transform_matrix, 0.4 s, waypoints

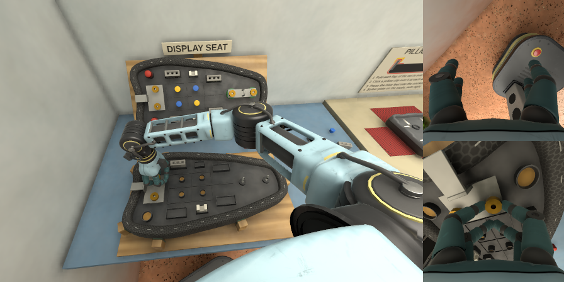R 468 -18 889, -6 -6 -100, 74 -67 0, 21, tips 18 -18 130, 19 18 131, -19 5 127, -19 -6 127. L 64 318 485, 0 0 -100, 48 -88 0, 112, tips 19 66 131, 19 -66 131, -19 -66 131, -19 66 131. Base. Head -29 50. Camera 120 -36 1451, 56 -31 -77, -48 -88 0
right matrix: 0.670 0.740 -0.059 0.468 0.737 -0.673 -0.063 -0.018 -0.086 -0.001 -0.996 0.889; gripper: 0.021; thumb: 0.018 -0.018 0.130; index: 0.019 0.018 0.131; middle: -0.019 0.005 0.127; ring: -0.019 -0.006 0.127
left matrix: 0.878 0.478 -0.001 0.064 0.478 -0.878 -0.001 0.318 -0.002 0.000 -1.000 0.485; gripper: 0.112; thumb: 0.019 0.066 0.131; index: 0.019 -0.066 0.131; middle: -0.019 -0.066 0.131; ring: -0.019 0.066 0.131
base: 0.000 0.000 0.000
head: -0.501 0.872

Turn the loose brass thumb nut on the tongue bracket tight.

right matrix: 0.564 0.824 -0.049 0.469 0.822 -0.566 -0.066 -0.019 -0.082 -0.003 -0.997 0.889; gripper: 0.026; thumb: 0.018 -0.022 0.130; index: 0.019 0.022 0.131; middle: -0.019 0.009 0.127; ring: -0.019 -0.009 0.127
left matrix: 0.878 0.478 -0.001 0.064 0.478 -0.878 0.000 0.319 -0.001 -0.001 -1.000 0.485
